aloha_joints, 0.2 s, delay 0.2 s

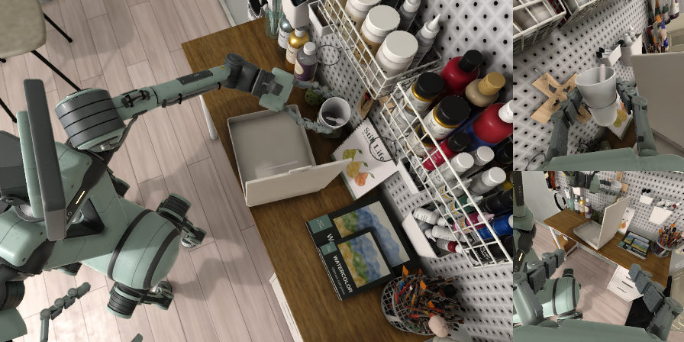R joints 80 48 -16 117 -59 91 13, 384 -107 413, 18 84 -50, 95 -28 -12, 116. L joints 154 -13 124 121 126 64 44, 586 453 351, 98 9 -20, 3 -96 -28, 63. Torso joints 251. Camera 602 13 1083, -14 31 -94, 91 42 0
[2.682, -0.226, 2.162, 2.115, 2.207, 1.113, 0.765, 0.54, 1.393, 0.840, -0.273, 2.046, -1.035, 1.580, 0.220, 1.00, 0.251]

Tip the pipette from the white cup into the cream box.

[2.675, -0.193, 2.024, 2.245, 2.038, 1.287, 0.435, 0.49, 1.396, 0.839, -0.274, 2.044, -1.036, 1.581, 0.221, 1.00, 0.250]
